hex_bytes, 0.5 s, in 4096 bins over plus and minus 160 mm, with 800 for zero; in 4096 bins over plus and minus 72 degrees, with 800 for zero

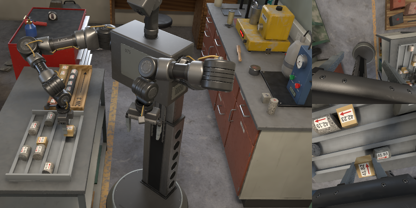R -408 1196 1318, 0 100 0, -4 0 100, 45. L -2 886 972, 0 100 0, -95 0 32, 110. Base. Camera 2128, 3 61 79, 100 -5 0

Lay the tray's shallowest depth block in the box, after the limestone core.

7FD7FC7E9800800800BBE8008008008008008000008008007FF
